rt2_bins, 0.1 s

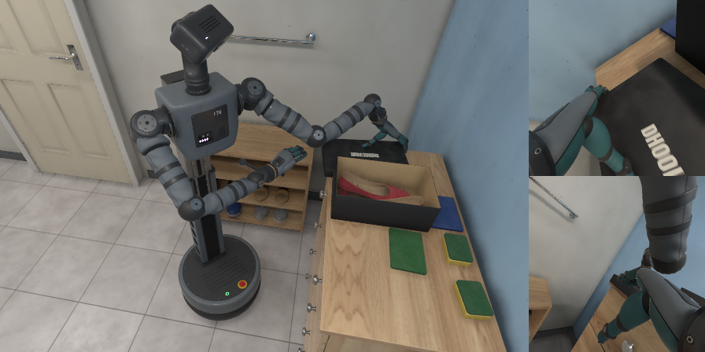R 185 289 8, -20 69 -69, -7 70 71, 96, tips 15 -12 123, 21 106 124, 4 106 125, -13 107 122, -28 104 102. L 351 630 20, 0 -12 -99, -61 -79 10, 96, tips 15 37 106, 21 -130 106, 4 -130 108, -13 -130 104, -31 -125 83. Camera 930 -360 855, -60 42 -69, 57 82 1

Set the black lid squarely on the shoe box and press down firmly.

0 128 128 128 128 128 128 0 128 128 128 128 128 128 128 128 128 128 128 128 128 128 128 121 125 128 128 128 133 0 127 128 128 128 128 128 128 128 128 128 128 128 128 128 128
